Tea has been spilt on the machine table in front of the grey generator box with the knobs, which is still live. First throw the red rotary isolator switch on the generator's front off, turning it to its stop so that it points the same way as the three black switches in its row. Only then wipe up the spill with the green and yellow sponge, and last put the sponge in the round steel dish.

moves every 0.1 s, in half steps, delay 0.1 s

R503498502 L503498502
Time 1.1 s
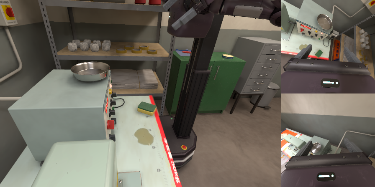C530 R461468461431539439438511578110e505443578 L524504385431570521483457589110e633493395

L498504499499500502500
L492514497495500504492
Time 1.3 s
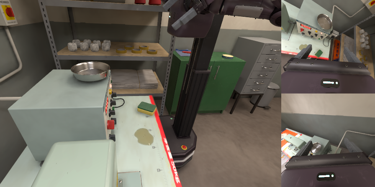C530 R461468461431540439438511578110e505443578 L524504385431570521483457589110e633493395

L483530489489500504500
L472548481484502508485
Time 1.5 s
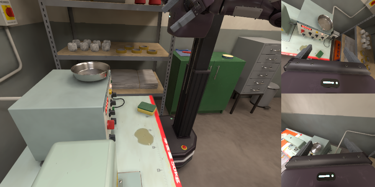C530 R461468461431540439438511578110e505443578 L523507384430569519484459590102e633494395

L463564473480502510500e491536495
L459574468476502512492e486546492
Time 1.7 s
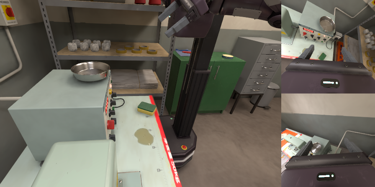C530 R461468461431539439438511578110e505443578 L519513381428568515486465592094e633495395

L456578466473502512500e493536499
L456580466472502513492e495528504
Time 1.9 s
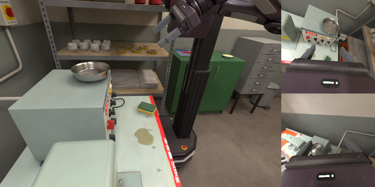C530 R461468461431540439438511578110e505443578 L513522377426566510488473596086e632500395

L459580468472502513500e496524505
L462582468472502513492e494518501
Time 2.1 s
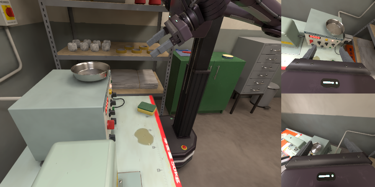C530 R461468461431540439438511578110e505443578 L508531373422563504491483598078e631503395

L463582466472502513500e497490490
L464582465471502515492e494468478
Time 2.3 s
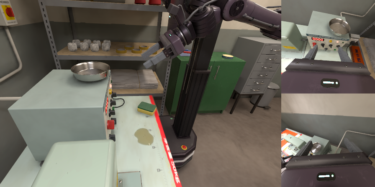C530 R461468462431539439438511578110e505443578 L503541369419559498492492599070e630505395

L469584465471502515500e483462464
L471586465471500515492e465470450
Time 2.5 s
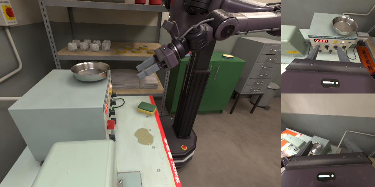C530 R461468461431539439438511578110e505443578 L499550365416554493494503600062e630501392

L477586464468500515500e450478441
L483586466468502515493e443504446
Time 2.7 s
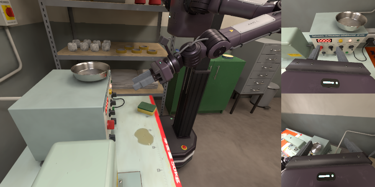C530 R461468461431539439438511578110e505443578 L496560361414549488493514599054e626498387

L490566474475502513500e454524464
L494536485484502508500
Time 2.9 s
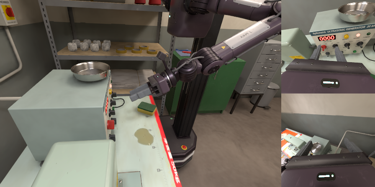C530 R460468461431540439438511578110e505443578 L494570357411543483494525597047e620498381

R504498505 L501518486488500503500e467488471
L504512482489498501500e426440439
